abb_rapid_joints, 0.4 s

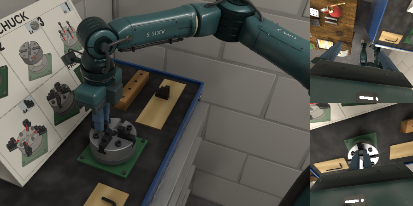R joints 97 33 -95 84 -84 89 -129, 525 -155 83, 1 1 -100, 1 -100 -1, 12. L joints -32 138 50 92 130 -95 37, 435 259 285, 0 0 -100, 0 -100 0, 110. Torso joints 442. Base. Camera 245 275 552, 27 -73 -63, -92 -38 6
T_ROB_R: MoveAbsJ [97.1,32.5,-94.5,84.1,-84.0,89.4,-129.1], vmax, fine, tool0;
T_ROB_R: g_MoveTo 11.6;
T_ROB_L: MoveAbsJ [-31.6,138.0,50.5,92.0,129.7,-94.8,36.8], vmax, fine, tool0;
T_ROB_L: g_MoveTo 110.0;
Set_torso [442.4];
Set_base [0.0,0.0,0.0];

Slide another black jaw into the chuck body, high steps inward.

T_ROB_R: MoveAbsJ [97.1,32.5,-94.6,84.4,-83.8,89.7,-128.8], vmax, fine, tool0;
T_ROB_R: g_MoveTo 26.6;
T_ROB_L: MoveAbsJ [-31.6,138.0,50.5,92.1,129.6,-94.8,36.8], vmax, fine, tool0;
